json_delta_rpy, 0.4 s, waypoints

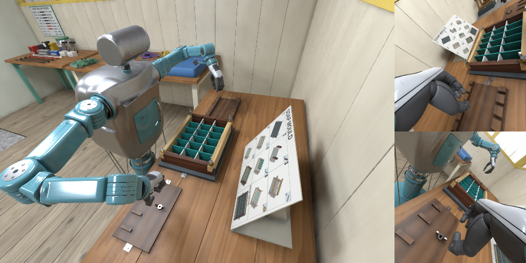R 426 -366 98, 1 1 -100, -1 100 1, 16, tips 17 25 107, 17 68 107, 6 44 75. L 425 335 170, 0 0 -100, -82 57 0, 18, tips 15 -30 124, 21 -63 126, 4 -63 125. Base. Camera 726 -631 660, -33 71 -63, 93 37 -7

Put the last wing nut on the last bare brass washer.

{"right": {"position": {"x": -1.6, "y": -2.1, "z": -93.1}, "rotation": {"roll": -0.3, "pitch": 0.3, "yaw": 0.5}, "grip": 0.17, "thumb": {"thumb_x": -0.1, "thumb_y": 0.0, "thumb_z": 0.0}, "index": {"index_x": 0.0, "index_y": 0.0, "index_z": -0.1}, "middle": {"middle_x": 0.5, "middle_y": 0.0, "middle_z": 0.1}}, "left": {"position": {"x": 0.1, "y": 0.0, "z": -0.1}, "thumb": {"thumb_x": 0.2, "thumb_y": -0.2, "thumb_z": 0.0}, "index": {"index_x": 0.0, "index_y": -0.5, "index_z": 0.0}}, "base": {"forward": 0.0, "left": -0.1, "turn_left": 0.0}}
